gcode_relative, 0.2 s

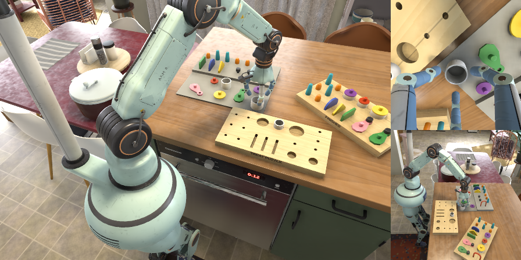R 496 -241 987, 0 0 -100, 93 37 0, 64, tips 0 -41 147, 34 20 146, -35 20 146. Base. Camera -344 -430 1690, 59 35 -73, 45 -89 -6

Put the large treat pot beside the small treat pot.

G91 G1 X0.1 Y0.3 Z-6.2 A0.0 B0.0 C0.0 S64.0
